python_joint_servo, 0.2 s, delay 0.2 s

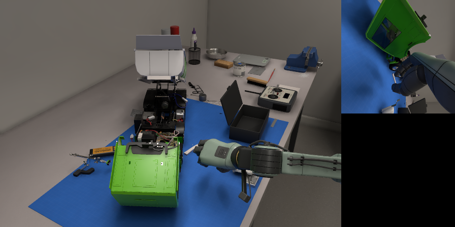R joints 6 17 87 -56 -77 22, 624 -255 86, -24 -60 -76, 77 -60 23, 31, tips 19 36 149, 28 80 152, 5 94 150, -16 95 145. Torso joints 711. Camera 939 462 720, -21 -84 -49, -97 25 -2
arm.servo_j([0.109, 0.303, 1.517, -0.978, -1.338, 0.383])
arm.gripper.move(0.031)
arm.move_thumb(0.019, 0.036, 0.149)
arm.move_index(0.028, 0.080, 0.152)
arm.move_middle(0.005, 0.094, 0.150)
arm.move_ring(-0.016, 0.095, 0.145)
torso.move(0.711)

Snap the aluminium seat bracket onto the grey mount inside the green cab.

arm.servo_j([0.118, 0.301, 1.596, -0.965, -1.467, 0.578])
arm.move_index(0.028, 0.079, 0.152)
